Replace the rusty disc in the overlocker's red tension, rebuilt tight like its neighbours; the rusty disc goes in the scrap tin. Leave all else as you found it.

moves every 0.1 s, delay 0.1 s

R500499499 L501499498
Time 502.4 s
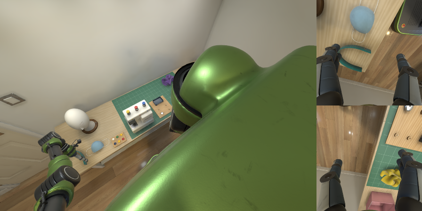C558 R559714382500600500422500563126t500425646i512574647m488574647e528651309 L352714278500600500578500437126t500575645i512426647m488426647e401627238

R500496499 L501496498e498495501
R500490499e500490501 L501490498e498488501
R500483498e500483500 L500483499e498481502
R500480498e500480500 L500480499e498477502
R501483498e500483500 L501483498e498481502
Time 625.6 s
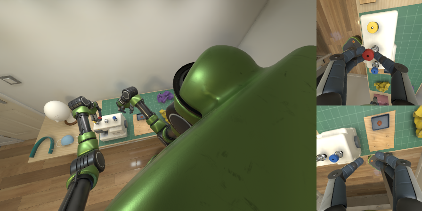C558 R442684351500600500599500512027t500478645i512522647m488522646e514654291 L387688340499598479501521598018t500518645i512483646m488483646e425628255

L503510501
R502499499 L500503499
L500501499
hold
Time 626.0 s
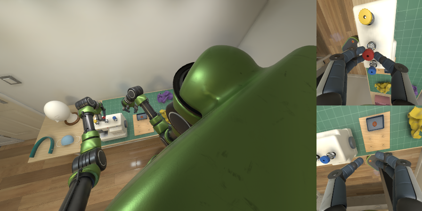C558 R445684352500600500599500512027t500478645i512522647m488522646e516654291 L389691341500598480501520598018t500518645i512483646m488483646e426628256

L501500499
hold
hold
hold
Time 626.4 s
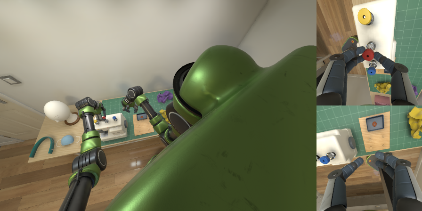C558 R445684352500600500599500512027t500478645i512522647m488522646e516654291 L389692341500598480501520598018t500518645i512483646m488483646e425628256

hold
L500499498
L500499498
R500499498 L500499498
hold
L500499498
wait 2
L500500497
L500502496
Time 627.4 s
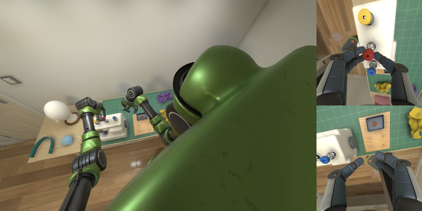C558 R445684351500600500599500512027t500478645i512522647m488522646e516654291 L388692340500598480501520598018t500518645i512483646m488483646e425628256

L500504496
L500506497
L500506498
L500506498
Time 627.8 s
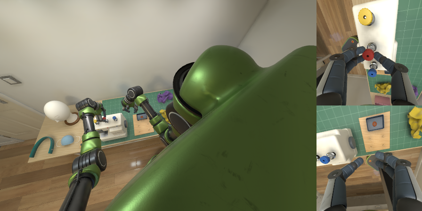C558 R445684351500600500599500512027t500478645i512522647m488522646e516654291 L388694340500598480501520598018t500518645i512483646m488483646e425628256

L500505499
L500504499
L500503498
L500503498
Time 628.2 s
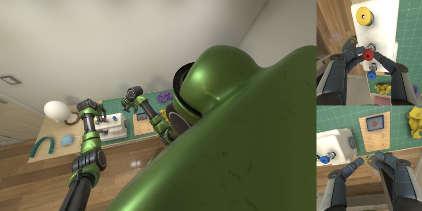C558 R445684351500600500599500512027t500478645i512522647m488522646e516654291 L388696340500598480501520598018t500518645i512483646m488483646e425628256

L500502498
hold
hold
Lt500486495i500511496
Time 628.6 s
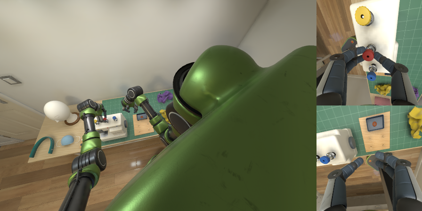C558 R445684351500600500599500512027t500478645i512522647m488522646e516654290 L388696340500598480501520598017t500517645i512483645m488483646e425628256

hold
hold
L502500497500523500500
L503500497499547501500
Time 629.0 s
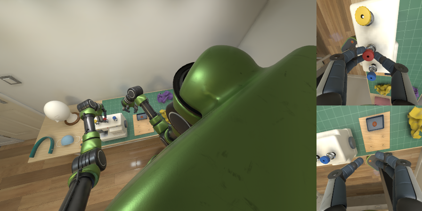C558 R445684351500600500599500512027t500478645i512522647m488522646e516654290 L388696340497598480514521597017t500518645i512483645m488483646e425628256

L503500496499564501500
L502500496499570501500t500484493i500513495m500512496
L502500495499571501500t500482492i500514494m500513495
L501499495499572501500t500481492i500515494m500514495
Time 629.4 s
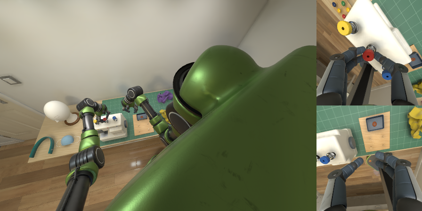C558 R445684351500600500599500512027t500478645i512522647m488522646e515654290 L389696339480597487579523557017t500517644i512484645m488484646e423624259

L501500494499572501500t500481492m500514494
L500499494499572501500t500480491i500515494m500515494
L499500494499571501500
L498499495500571501500
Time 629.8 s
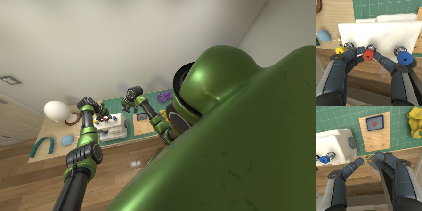C558 R445684351500600500599500512027t500478645i512522647m488522646e515654291 L389696339475597504596525488017t500517644i512484645m488484646e422620262

L497499495500571500500
L496499496499572500500
L496499497499572501500
L496499498500572501500
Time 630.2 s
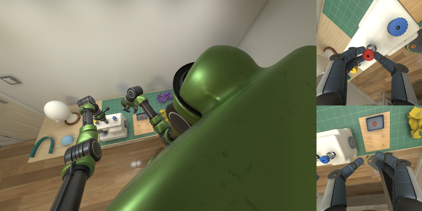C558 R444684352500600500599500512027t500478645i512522647m488522646e515654291 L388696339486597521555525420016t500517644i512483645m488484646e421617265

L496499498500571501500
L496499499500571501500
L497499500500571501500
L497499500500572501500t500481492i500517493
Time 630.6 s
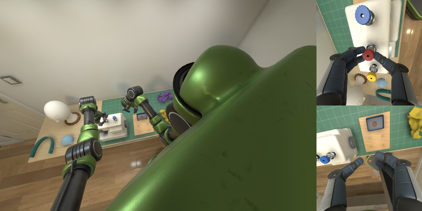C558 R445684352500600500599500512027t500478645i512522647m488522646e515654291 L388696339506597524478525406016t500517644i512483646m488484646e423618265

L497499501500572502500
L498499501501572502500
L499499502501571501500
L500500502501571501500
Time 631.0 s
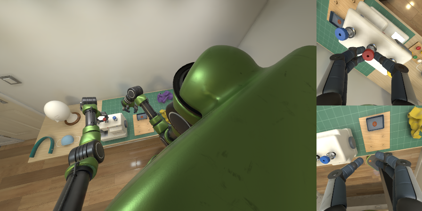C558 R445684352500600500599500512027t500478645i512522647m488522646e516654291 L388696339523597509410525464016t500517644i512483646m488484646e425622262

L500500502501571501500
L501500501501571501500
L502499501501571501500
L502499501501567501500
